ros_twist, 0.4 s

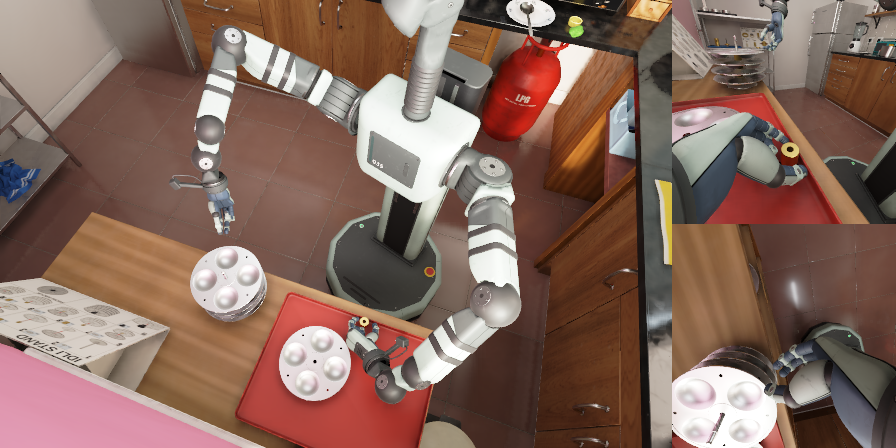R 502 -270 139, 60 63 -50, -39 -32 -87, 20, tips 12 23 104, 20 55 105, 5 55 106, -8 33 55. L 435 162 25, -73 -24 -64, -32 95 0, 22, tips 12 -15 105, 13 -63 105, 5 -37 62, -8 -34 55. Base. Camera 707 275 1049, -39 -30 -87, -62 78 0

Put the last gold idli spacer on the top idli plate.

right_twist: {linear: {x: -0.017, y: -0.016, z: 0.022}, angular: {x: -0.06, y: -0.12, z: 0.08}}
right_gripper: {position: 0.020}
right_thumb: {thumb_x: 0.000, thumb_y: 0.000, thumb_z: 0.000}
right_index: {index_x: 0.000, index_y: 0.000, index_z: 0.000}
right_middle: {middle_x: 0.000, middle_y: 0.000, middle_z: 0.000}
right_ring: {ring_x: 0.000, ring_y: 0.000, ring_z: 0.000}
left_twist: {linear: {x: 0.000, y: 0.000, z: -0.001}, angular: {x: 0.00, y: 0.00, z: 0.00}}
left_gripper: {position: 0.022}
left_thumb: {thumb_x: 0.000, thumb_y: 0.000, thumb_z: 0.000}
left_index: {index_x: 0.000, index_y: 0.000, index_z: 0.000}
left_middle: {middle_x: 0.000, middle_y: 0.000, middle_z: 0.000}
left_ring: {ring_x: 0.000, ring_y: 0.000, ring_z: 0.000}
cmd_vel: {linear: {x: 0.000, y: 0.000}, angular: {z: 0.000}}
